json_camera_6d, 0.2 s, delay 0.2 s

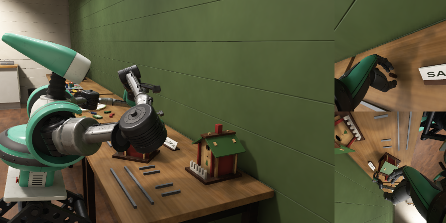R -92 -60 1182, 29 -18 94, -31 91 27, 34, tips 15 22 124, 24 71 126, 6 72 125, -10 41 65, -22 39 60. L -53 149 1784, -2 97 22, -60 17 -78, 32, tips 15 -24 125, 23 -70 125, 6 -71 125, -10 -40 66, -22 -39 59. Base. Camera 576, 2 -97 -23
{"right": {"position": [-0.092, -0.060, 1.182], "rotation": [0.904, 0.372, -0.209, -0.313, 0.911, 0.268], "gripper": 0.034, "thumb": [0.015, 0.022, 0.124], "index": [0.024, 0.071, 0.126], "middle": [0.006, 0.072, 0.125], "ring": [-0.010, 0.041, 0.065], "little": [-0.022, 0.039, 0.060]}, "left": {"position": [-0.053, 0.149, 1.784], "rotation": [0.800, 0.147, -0.582, -0.600, 0.169, -0.782], "gripper": 0.032, "thumb": [0.015, -0.024, 0.125], "index": [0.023, -0.070, 0.125], "middle": [0.006, -0.071, 0.125], "ring": [-0.010, -0.040, 0.066], "little": [-0.022, -0.039, 0.059]}, "base": [0.000, 0.000, 0.000]}

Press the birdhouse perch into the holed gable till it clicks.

{"right": {"position": [-0.092, -0.060, 1.182], "rotation": [0.904, 0.372, -0.209, -0.313, 0.911, 0.268], "gripper": 0.034, "thumb": [0.015, 0.022, 0.125], "index": [0.024, 0.071, 0.125], "middle": [0.006, 0.071, 0.125], "ring": [-0.010, 0.041, 0.065], "little": [-0.022, 0.039, 0.059]}, "left": {"position": [-0.053, 0.149, 1.784], "rotation": [0.800, 0.147, -0.582, -0.600, 0.169, -0.782], "gripper": 0.017, "thumb": [0.015, -0.032, 0.125], "index": [0.023, -0.062, 0.125], "middle": [0.006, -0.064, 0.125], "ring": [-0.010, -0.040, 0.066], "little": [-0.021, -0.039, 0.060]}, "base": [0.000, 0.000, 0.000]}
